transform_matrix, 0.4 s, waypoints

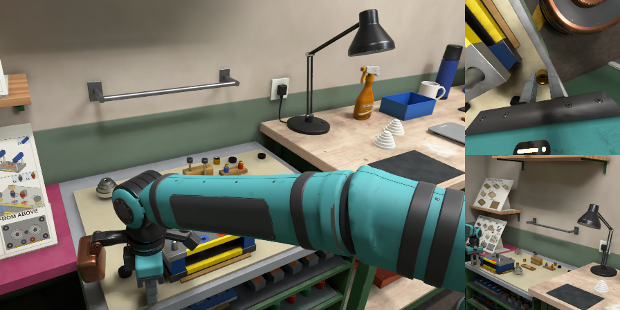R 442 35 27, 0 0 -100, -81 58 0, 23. Camera 8 333 601, 56 -69 -45, -77 -64 4
matrix: -0.581 -0.814 -0.002 0.442 -0.814 0.581 0.003 0.035 -0.001 0.004 -1.000 0.027; gripper: 0.023

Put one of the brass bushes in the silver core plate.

matrix: -0.581 -0.814 -0.002 0.443 -0.814 0.581 0.002 0.032 -0.001 0.003 -1.000 0.063; gripper: 0.000
